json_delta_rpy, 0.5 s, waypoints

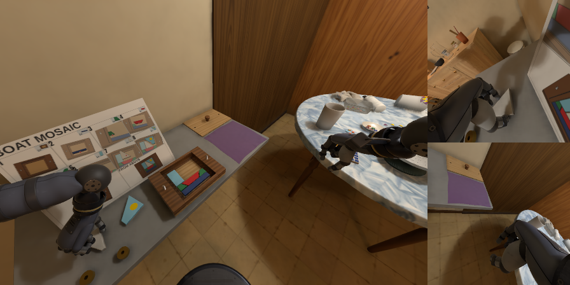R 417 -358 174, 0 0 -100, 100 0 0, 15, tips 15 26 124, 15 68 125, 7 44 74, -10 40 66, -21 39 59. L 253 365 17, -1 0 -100, 87 -50 0, 23, tips 15 -19 124, 15 -71 125, 6 -44 73, -10 -40 65, -21 -40 58. Base. Camera 133 0 522, 73 0 -68, -1 -100 0

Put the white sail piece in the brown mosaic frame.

{"right": {"position": {"x": -0.3, "y": -0.1, "z": 0.0}, "thumb": {"thumb_x": 0.1, "thumb_y": -0.2, "thumb_z": 0.0}, "index": {"index_x": -0.1, "index_y": -1.2, "index_z": -0.1}, "middle": {"middle_x": 0.0, "middle_y": 0.2, "middle_z": 0.1}, "ring": {"ring_x": -0.1, "ring_y": -0.1, "ring_z": -0.5}, "little": {"little_x": 0.2, "little_y": 0.3, "little_z": -0.8}}, "left": {"position": {"x": 0.0, "y": 0.0, "z": 7.9}, "grip": 0.08, "thumb": {"thumb_x": 1.0, "thumb_y": -12.0, "thumb_z": -2.0}, "index": {"index_x": 1.6, "index_y": 11.0, "index_z": -2.1}, "middle": {"middle_x": 0.1, "middle_y": 0.0, "middle_z": -6.0}, "ring": {"ring_x": 0.1, "ring_y": 0.1, "ring_z": -5.8}, "little": {"little_x": 0.9, "little_y": -1.0, "little_z": -3.3}}, "base": {"forward": 0.0, "left": 0.0, "turn_left": -0.1}}
